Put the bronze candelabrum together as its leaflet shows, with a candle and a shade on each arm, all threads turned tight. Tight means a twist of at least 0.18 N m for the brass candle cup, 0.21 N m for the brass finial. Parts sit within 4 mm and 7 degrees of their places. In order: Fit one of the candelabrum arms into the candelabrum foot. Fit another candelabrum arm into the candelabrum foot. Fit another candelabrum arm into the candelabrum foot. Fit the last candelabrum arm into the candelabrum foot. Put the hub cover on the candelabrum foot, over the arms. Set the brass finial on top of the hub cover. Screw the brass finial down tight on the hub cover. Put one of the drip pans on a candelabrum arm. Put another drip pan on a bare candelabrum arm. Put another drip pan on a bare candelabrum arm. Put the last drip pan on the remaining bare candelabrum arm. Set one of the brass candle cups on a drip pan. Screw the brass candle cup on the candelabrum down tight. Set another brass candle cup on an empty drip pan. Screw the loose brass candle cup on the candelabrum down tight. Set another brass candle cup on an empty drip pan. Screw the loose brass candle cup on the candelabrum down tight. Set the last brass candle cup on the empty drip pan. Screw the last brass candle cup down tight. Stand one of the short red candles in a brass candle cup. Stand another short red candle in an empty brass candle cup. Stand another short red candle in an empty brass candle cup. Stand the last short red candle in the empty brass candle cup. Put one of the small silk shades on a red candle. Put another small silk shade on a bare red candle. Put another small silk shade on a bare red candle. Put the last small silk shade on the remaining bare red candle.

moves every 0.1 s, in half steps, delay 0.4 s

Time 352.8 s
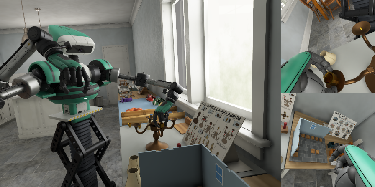C509 R443520402500600500593500462040t515509617i515585618m506543574r490540566l478539559e354524412 L523587495500600501584500554025t515473624i524433625m506433625r491460566l478461560e501530574

Lt505476491
Lt506473489i498512496m500510496r499500497l500500497
L497498499500524500500i498513496r499500497
L497498499500560500500r500500497l500500498
L497498499501582502500t504475490i498514495r500499497l501499498
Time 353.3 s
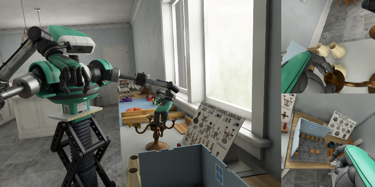C509 R443520402500600500593500462040t515509617i515585618m506543574r490540566l478539559e354524412 L524587495500600500572500569020t513470624i524434625m505437624r491460563l479461557e501529580

L497498502501590502500t501475490i498516495m500508497l501499498
L496498505502592499500t497475490r500499497l500499498
L497498507502590499500t493476490m501505498l500500498
L498496508503566501500t489476490i498518494m501503498r500499498l500499498e479482432
L498496511503534501500t497480493i498517495m501500500
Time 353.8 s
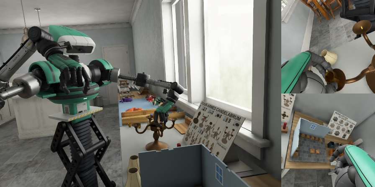C509 R443521402500600500593500462040t515509617i515585618m506543574r490540566l478539559e354524412 L524587494500600499596500527018t523469623i524432625m505440623r490459559l479460553e501529564

L499498513502510499500t497490497i499508498m500499500l500499500
L500498512502498499500t501500500i501500500r500501501l500501501
Lt501501500i501499500m500498500l500501501
L500498512t501501500i501499500m500497501
L500498512501500502500t500501500i500498500m500497501
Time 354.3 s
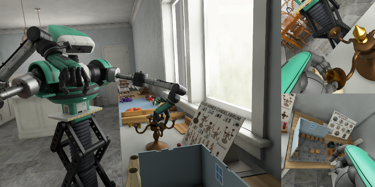C509 R443521402500600500593500462040t515509617i515585618m506543574r490540566l478539559e354524412 L523587493500600499599500483017t522469623i523431625m505443622r490458556l478458551e497526550

Lt500503500i500496500m500495501
Lt496507500i500496500m501488501r500500503l501501502
Lt494507501i500498500m501486502r500501504l501501505
Lt494503501i500502500m502489502
L499500503t496505500i500499500m501494501r499499504l500500503
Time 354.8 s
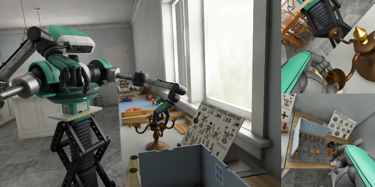C509 R443520402500600500593500462040t515509617i515585618m506543574r490540566l478539559e354524412 L523587494500600499599500486024t523472624i524427625m504439623r490459557l478459552e498526551

L497500507i500499500m501498500r499499504l500500502
L497490507t499503500l500500502
L501472504r500500502
L501458502l500500501
L501454502
